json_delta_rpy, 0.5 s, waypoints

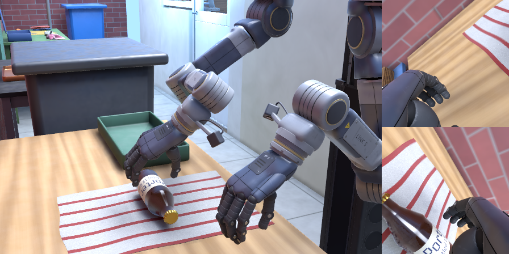R 494 21 879, 1 -36 -93, 100 1 1, 77, tips 14 1 124, 21 92 126, 4 93 125, -13 93 122, -28 94 107. L 413 310 899, 0 -2 -100, -100 0 0, 45, tips 15 -17 124, 21 -77 125, 4 -77 125, -12 -78 122, -27 -80 109. Base. Camera 724 870 1287, -33 -89 -31, -94 35 0

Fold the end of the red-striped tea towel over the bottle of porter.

{"right": {"position": {"x": 0.3, "y": 0.4, "z": 10.0}, "rotation": {"roll": 1.1, "pitch": 0.2, "yaw": 0.0}, "thumb": {"thumb_x": 0.0, "thumb_y": -0.2, "thumb_z": 0.1}, "index": {"index_x": -0.1, "index_y": 0.0, "index_z": -0.1}, "middle": {"middle_x": 0.0, "middle_y": -0.1, "middle_z": 0.0}, "ring": {"ring_x": 0.0, "ring_y": -0.1, "ring_z": 0.0}, "little": {"little_x": 0.1, "little_y": -0.8, "little_z": 0.0}}, "left": {"position": {"x": 0.0, "y": 0.3, "z": -0.3}, "rotation": {"roll": 0.1, "pitch": 0.0, "yaw": 0.0}, "thumb": {"thumb_x": 0.2, "thumb_y": 0.1, "thumb_z": 0.0}, "index": {"index_x": 0.0, "index_y": -0.5, "index_z": -0.3}, "middle": {"middle_x": 0.0, "middle_y": -0.1, "middle_z": 0.5}, "ring": {"ring_x": 0.0, "ring_y": -0.1, "ring_z": 0.0}, "little": {"little_x": 0.1, "little_y": -0.2, "little_z": 0.0}}}
